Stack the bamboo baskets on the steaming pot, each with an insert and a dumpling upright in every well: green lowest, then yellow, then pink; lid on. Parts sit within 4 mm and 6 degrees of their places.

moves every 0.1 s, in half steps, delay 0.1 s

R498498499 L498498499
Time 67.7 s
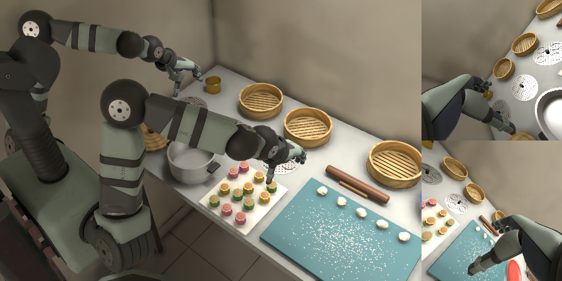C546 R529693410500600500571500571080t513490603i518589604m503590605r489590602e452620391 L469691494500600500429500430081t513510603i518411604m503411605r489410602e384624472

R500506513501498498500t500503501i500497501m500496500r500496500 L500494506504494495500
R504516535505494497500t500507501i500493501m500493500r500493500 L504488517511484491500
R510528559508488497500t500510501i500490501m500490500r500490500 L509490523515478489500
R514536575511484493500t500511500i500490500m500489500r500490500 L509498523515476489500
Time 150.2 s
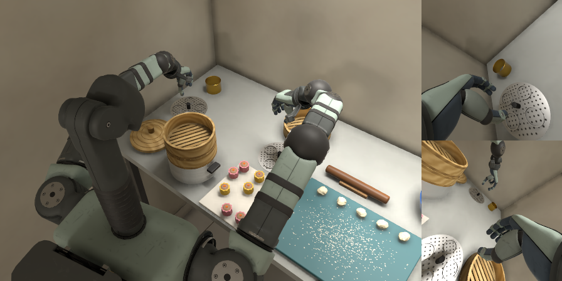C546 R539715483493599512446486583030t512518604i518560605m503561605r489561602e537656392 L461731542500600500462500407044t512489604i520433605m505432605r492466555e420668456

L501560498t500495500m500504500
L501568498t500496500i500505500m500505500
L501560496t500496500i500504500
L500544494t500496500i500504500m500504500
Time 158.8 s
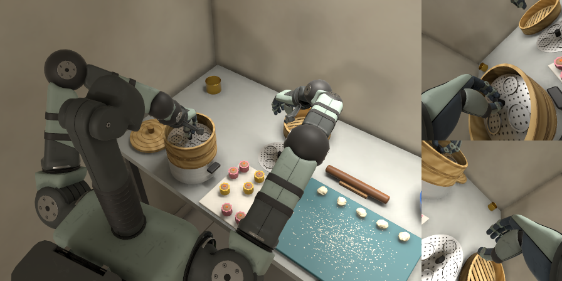C546 R539715483493599512446486583030t512518604i518560605m503561605r489561602e537656392 L469717470497600504471503404008t512472604i520453605m506450605r492465548e410629433

Lt500501500i500499500m500499500
hold
L498496499i500499500m500499500
Lt500501500i500498500m500499500
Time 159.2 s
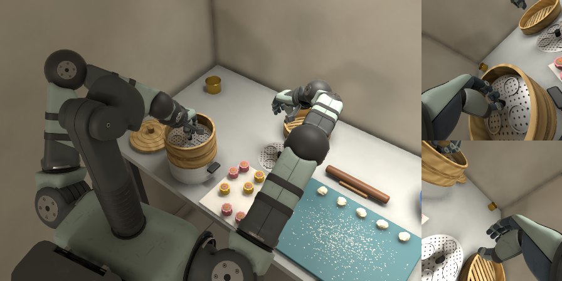C546 R539715483493599512446486583030t512518604i518560605m503561605r489561602e537656392 L469717470497600504471503404011t512474605i520452605m506448606r492465548e410629433

Lt500503500i500497500m500497500
L500496497t500506500i500492500m500494500r500501502
L500480497t500509500i500489500m500491500r500501504
L500460497t500510499i500487500m500490499r500501505
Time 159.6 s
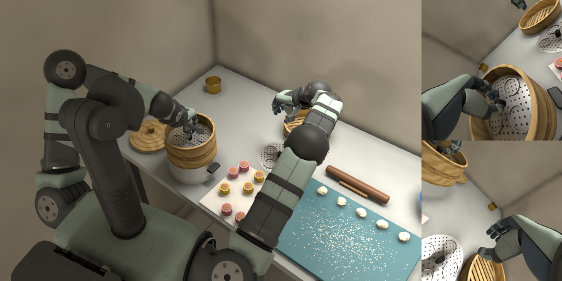C546 R539715483493599512446486583030t512518604i518560605m503561605r489561602e537656392 L469716470497600504471503404020t512477605i520447605m506444606r492465549e410628432

L500448494500502500500t500511499i500488500m500490499r500501505
L505448488500506500500t500507500
L526456467498514499500r500500502
L547468443498522499500
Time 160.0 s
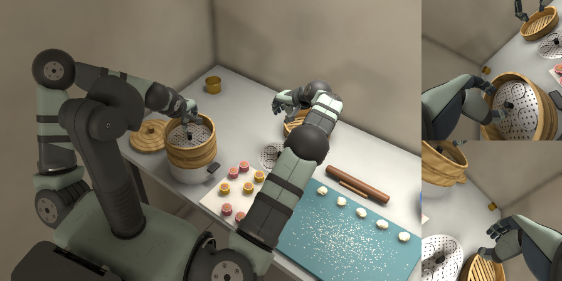C546 R539715482493599512446486583030t512518604i518560605m503561605r489561602e537656392 L470706468497600504468503405043t512488604i520434605m506433605r492466554e407625428

L558490426497528500500r500500501e525496490
L562512419497530500500
L559540425498532499500
L552560434498532499500
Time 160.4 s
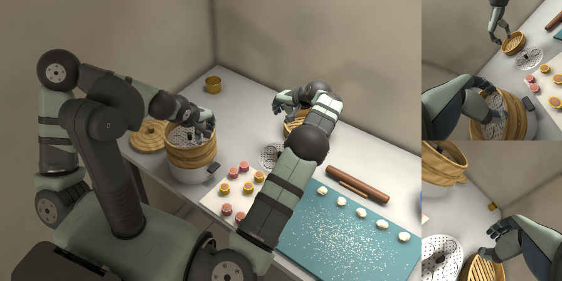C546 R539715482493599512446486583030t512518604i518560605m503561605r489561602e537656392 L483706453498600503449501414044t512489605i520433605m506432605r492466555e411623425

L541578446496530499500
L531590458497530497500
L519600472497532497500
L510600482498530499500
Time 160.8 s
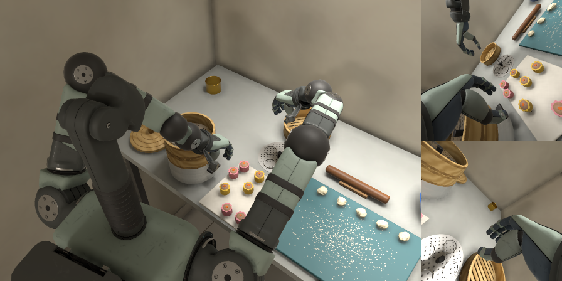C546 R539715482493599512446486583030t512518604i518560605m503561605r489561602e537656392 L492724442499600501430500429044t512489605i520433605m506432605r492466555e422629429

L503582490498524499500e524558549
L500560494498518499500e510548543
L497530497e503528524
L497508497
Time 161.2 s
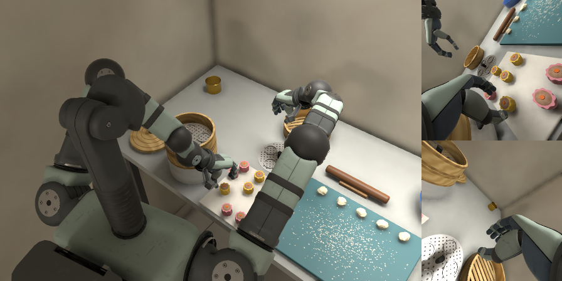C546 R539715483493599512446486583030t512518604i518560605m503561605r489561602e537656392 L493740440500600500419500441044t512489605i520433605m506432605r492466555e428640438

hold
hold
hold
hold
hold
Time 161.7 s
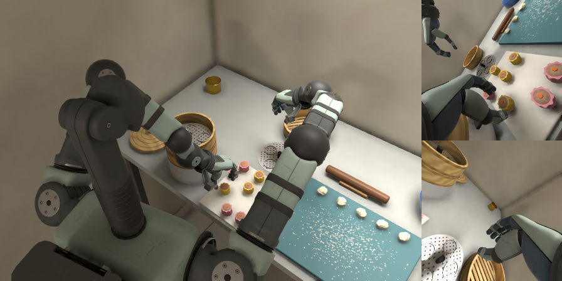C546 R539715482493599512446486583030t512518604i518560605m503561605r489561602e537656392 L493740440500600500419500441044t512489605i520433605m506432605r492466555e428641439

L500514500t500498500i500501500m499501500
L500530503t500495500i500505500m499505500
L499536502500502500500t500495500
L500532500t500495500i500505500m500504500
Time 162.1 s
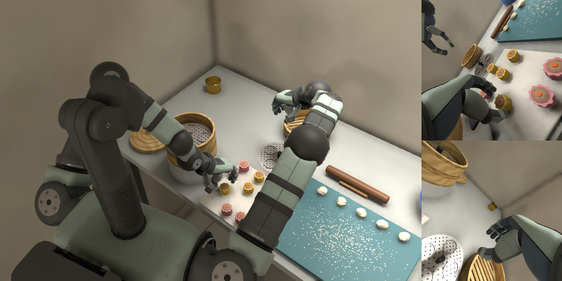C546 R539715482493599512446486583030t512518604i518560605m503561605r489561602e537656392 L493745441500600500419500441039t512486605i520436605m505435605r492466555e430643440

L498520499t500495500i500505500m500504500
Lt500496500i500504500m500504500
L497498497t500496500i500504500m500504500
Lt501500500i500499500m500504501
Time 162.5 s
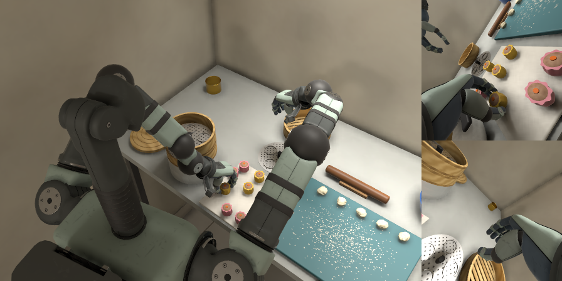C546 R539715482493599512446486583030t512518604i518560605m503561605r489561602e537656392 L493748441500600500419500442029t512482605i520441605m505440605r492466555e432646442

Li500499500m500504501
Lm500505500
Lt500494499i500503500m500501499
Lt499492499r500500498
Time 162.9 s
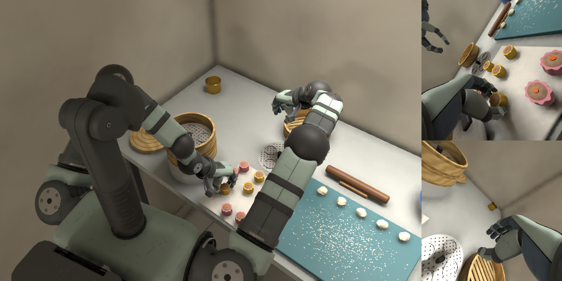C546 R539715482493599512446486583030t512518604i518560605m503561605r489561602e537656392 L493748441500600500419500442029t513483605i520440605m505444606r492466555e432646442

hold
L498496499t500495499i500503499m500502499r500500497
L498478499m500503499
L498456499r500500498
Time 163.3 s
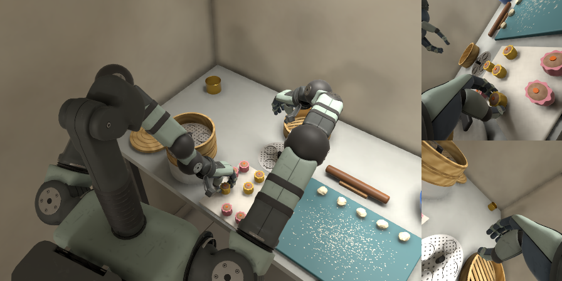C546 R539715482493599512446486583030t512518604i518560605m503561605r489561602e537656392 L493747441500600500419500442026t512480605i520441605m505442605r492466553e431646442

L498430499500504500500r500499498
L494412500500510500500
L492400503500512500500
L488396508500514500500
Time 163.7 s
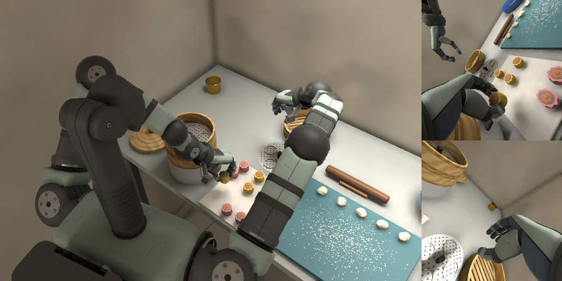C546 R539715482493599512446486583030t512518604i518560605m503561605r489561602e537656392 L493732441500600500416500446025t512480604i520442605m505443605r492465551e424637438

L480396514500514500500e415470488
L470402522500514500500e413480491
L457416534498514499500
L444432544500514500500
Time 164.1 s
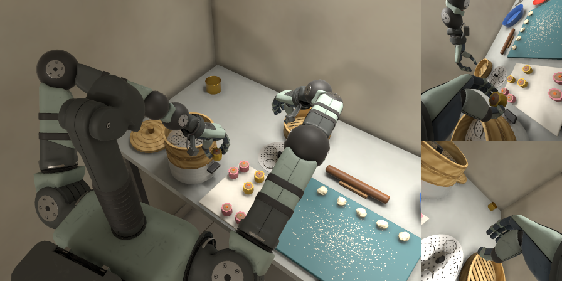C546 R539715482493599512446486583030t512518604i518560605m503561605r489561602e537656392 L488710445500600500411500455024t512479604i520442605m505443605r492465551e406629434

L430464554499514502500
L424494558499512502500
L437514549500510500500
L456518533500508500500
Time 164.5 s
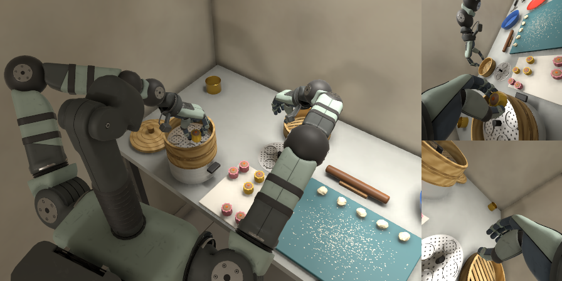C546 R539715483493599512446486583030t512518604i518560605m503561605r489561602e537656392 L473704457500600499407500464024t512479604i520442605m505443605r492465551e386632435

L477514515
L493504502502502501500
hold
hold
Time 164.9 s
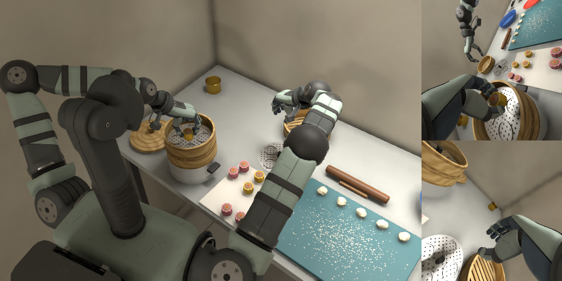C546 R539715483493599511446486583030t512518604i518560605m503561605r489561602e537656392 L469707460500600500406500467024t512479604i520442605m505443605r492465551e381636436

hold
hold
L498518499
L496536499
L496544499
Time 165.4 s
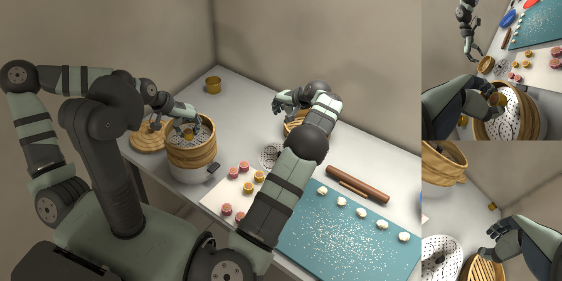C546 R539715482493599512446486583030t512518604i518560605m503561605r489561602e537656392 L469708460500600500406500467024t512479604i520442605m505443605r492465551e381636437

L497544497
L498536496
L500526497
hold
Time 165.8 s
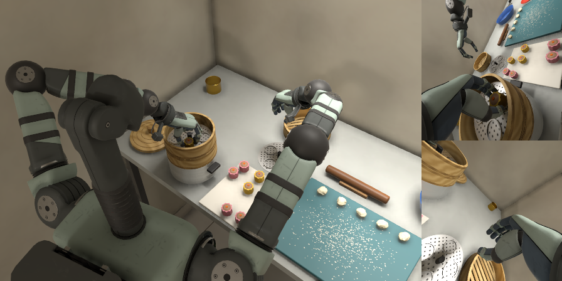C546 R539715483493599511446486583030t512518604i518560605m503561605r489561602e537656392 L468717460500600500406500467024t512479604i520442605m505443605r492465551e382639440

L500502497
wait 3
Lt501498500i500501500m500501500
Lt500501500i500500501m500500501
L498498499i500499500m500499500
Lt500501500
Lt500501500i500499499m500498499
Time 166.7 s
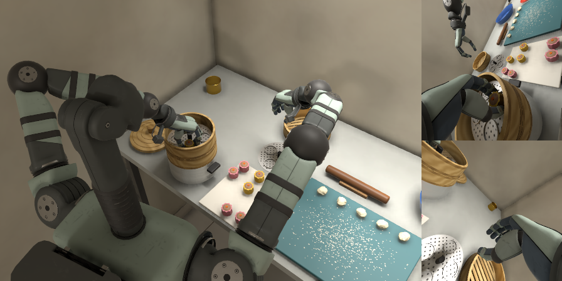C546 R539715483493599512446486583030t512518604i518560605m503561605r489561602e537656392 L468719460500600500406500467026t512480604i520442605m505443605r492465551e383640441

Lt500501500i500498500m500498500
Lt500505500i500495500m500495500
L500494497t500508500i500492500m500492500r500501502
L500478497r500501503e496500499
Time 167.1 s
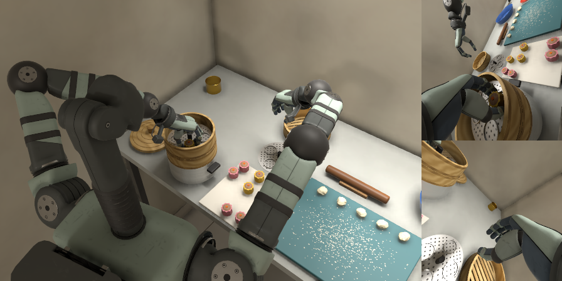C546 R539715483493599511446486583030t512518604i518560605m503561605r489561602e537656392 L468719460500600500406500467030t512482604i520439605m505440605r492465551e382640441

L501460498i500496500m500495500r500501504
L507452495
L516454490
L544460480500502500500
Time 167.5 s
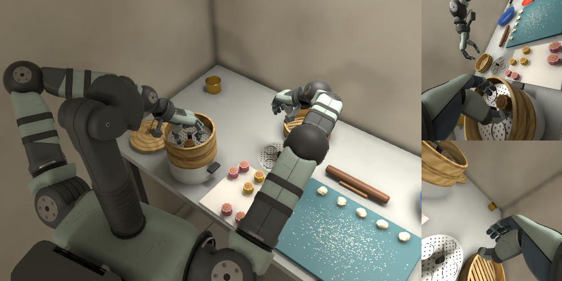C546 R539715483493599512446486583030t512518604i518560605m503561605r489561602e537656392 L469712460500600500406500467044t512489604i520433605m505433605r492467554e381638439

L571472466500506500500
L590494456500506500500
L593516453500506500500
L589536455500506500500
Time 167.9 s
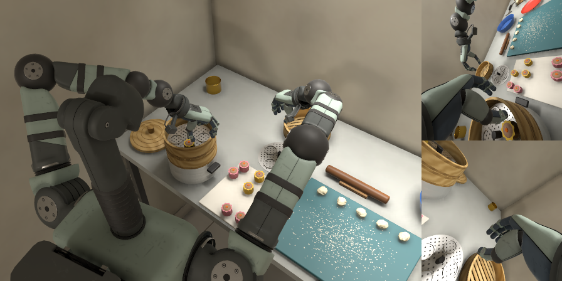C546 R539715483493599511446486583030t512518604i518560605m503561605r489561602e537656392 L482706454500600500405500470044t512489604i520433605m505433605r492467555e394632437

L582554460501506498500
L570570465500506497500
L560582470500508497500e581548525
L549588474500506500500e576556525
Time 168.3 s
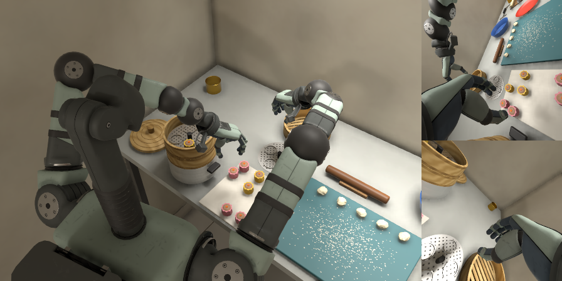C546 R539715482493599512446486583030t512518604i518560605m503561605r489561602e537656392 L500718445500600500403500474044t512489604i520433605m505433605r492467555e414635439

L541590477500506500500e570558520
L530576484501506498500
L518556489
L508528494
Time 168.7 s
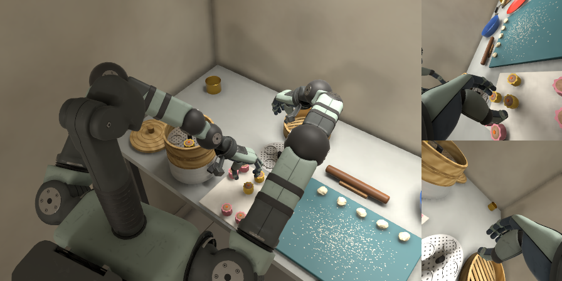C546 R539715483493599512446486583030t512518604i518560605m503561605r489561602e537656392 L510736441500600500402499479044t512489604i520433605m505433605r492467555e429646443

L500508497
hold
hold
hold
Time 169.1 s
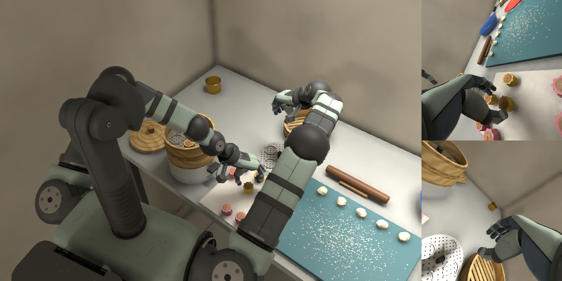C546 R539715482493599512446486583030t512518604i518560605m503561605r489561602e537656392 L511740440500600500402500479044t512489604i520433605m505433605r492467555e432649443

hold
hold
L497498500
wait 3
L498514499t500496500i500503500m500503500
L497530500t500494500i500505500m500504500
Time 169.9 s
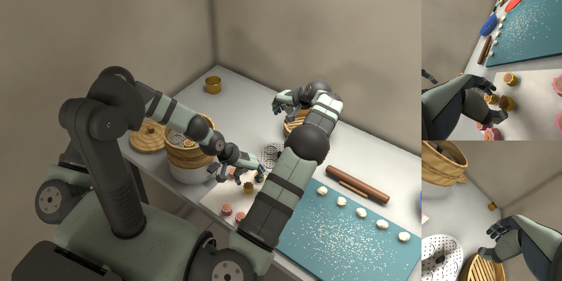C546 R539715482493599512446486583030t512518604i518560605m503561605r489561602e537656392 L511740440500600500402500479044t512489604i520433605m505433605r492467555e431649444

L497536500m500504500
L498530499t500496500i500504500m500504500
L498516496t500496500i500504500m500504500
L497504497t500496500i500504500m500504500
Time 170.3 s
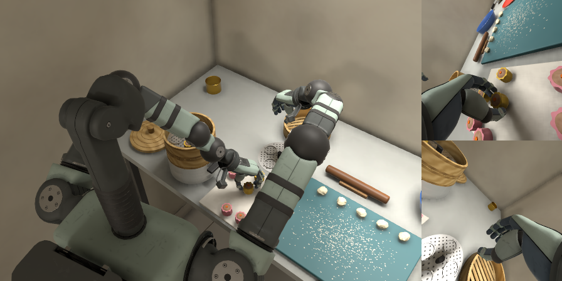C546 R539715483493599511446486583030t512518604i518560605m503561605r489561602e537656392 L511748440500600500402500479033t512483604i520438605m505438605r492467555e434653445

Lt500496500i500504500m500504500
Lt500496500i500504500m500504500
Lt500501500i500499500m500504500
Lt500497499i499501500m501500500
Lt501493498i499502499m500501499r500499498
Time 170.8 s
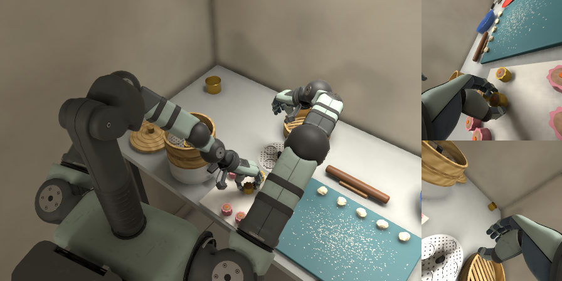C546 R539715482493599512446486583030t512518604i518560605m503561605r489561602e537656392 L511748440500600500402500479028t512482605i520441605m505442605r492467555e434653445

Lt501493499r500500497
Lt500496500i500502500
L498496499r500500498
L498478499i500503500
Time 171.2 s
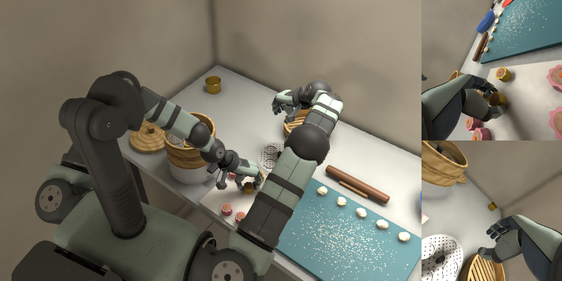C546 R539715482493599512446486583030t512518604i518560605m503561605r489561602e537656392 L511748440500600500402500479026t513480604i520441605m505441605r492466552e434653445

L497456500500502500500t500495499m500503500r500499499
L493432505500504500500r500499499
L487416510500506500500i500503500
L479406519500506500500t501495499e446456493
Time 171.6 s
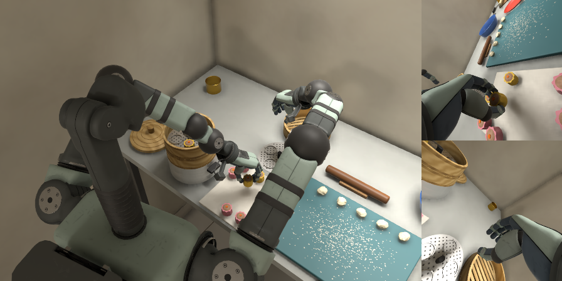C546 R539715482493599512446486583030t512518604i518560605m503561605r489561602e537656392 L510737441500600500402500481025t512479604i520442605m505442605r492465551e430648443

L471404525500508500500r500500499
L461406533500508500500t501495499i499503499m500503499
L455412540500508500500
L448422548500508500500i499503499
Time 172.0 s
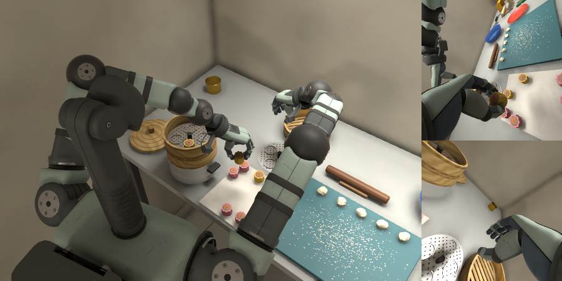C546 R539715482493599512446486583030t512518604i518560605m503561605r489561602e537656392 L503717447500600500401500487024t513479604i520442605m505443605r492465550e417638441

L442432553500508500500t500494499
L435444560500506500500
L430456564500506500500
L427470567500508500500r500499499
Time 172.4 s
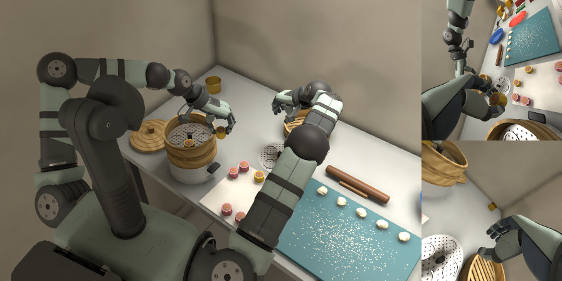C546 R539715482493599512446486583030t512518604i518560605m503561605r489561602e537656392 L490703460500600500400500492023t512478604i520442605m505443605r492465550e402634440

L426484568499508502500i500503499
L426502568499508502500e459524515
L428516565500508500500
L444528550500506500500
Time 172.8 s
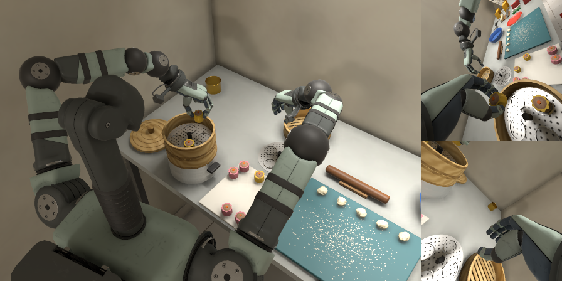C546 R539715483493599512446486583030t512518604i518560605m503561605r489561602e537656392 L474701475500600499400500498023t512478604i520443605m505443605r492464549e390637441

L464530533502504501500
L483518514
hold
hold
